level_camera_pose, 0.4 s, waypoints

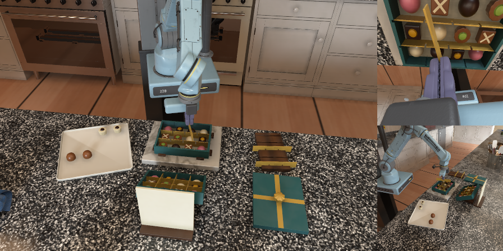R 5 656 791, 0 100 1, -99 0 -16, 1. Base. Camera 761, 0 65 76, 100 0 0
R501664448500600501401500484001 B500500500

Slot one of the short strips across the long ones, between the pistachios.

R489666446500600501400500509000
